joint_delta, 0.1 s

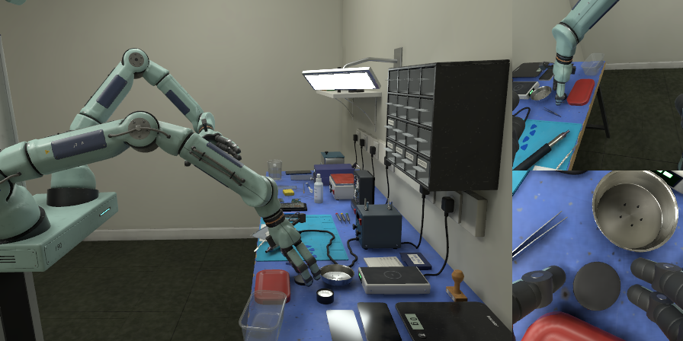R joints -21 78 -39 56 23 35 46, 872 -116 28, 43 6 -90, 38 -92 12, 65, tips 0 -45 177, 15 43 178, -15 43 178. L joints 20 25 -7 109 34 82 -77, 569 218 312, 26 -90 -36, -97 -23 -11, 152, tips 0 92 177, 15 -91 178, -15 -91 178. Torso joints 512. Camera 809 -1194 572, -6 97 -22, 100 5 -4

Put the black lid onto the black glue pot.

R501503499499500499501501t500500500i500500500m500500500 L500500500499500500501500
